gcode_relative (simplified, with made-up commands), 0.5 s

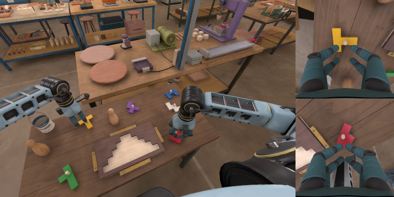R 318 -255 79, -1 1 -100, -45 -89 0, 4, tips 19 -11 130, 19 9 130, -19 9 130, -19 -9 130. L 565 158 63, 0 0 -100, -94 -34 0, 26, tips 19 21 131, 19 -21 131, -19 -21 131, -19 21 131. Base. Camera 126 -30 605, 61 -24 -75, -37 -93 0

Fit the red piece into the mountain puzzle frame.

T1 G91 G1 X8.3 Y0.5 Z-11.5 A-0.6 B0.0 C-3.8 S27.2
T1 M100 (thumb) 0.0 -1.3 0.6
T1 M100 (index) 0.0 2.3 0.5
T1 M100 (middle) 0.0 1.6 0.1
T1 M100 (ring) 0.0 -1.6 0.1
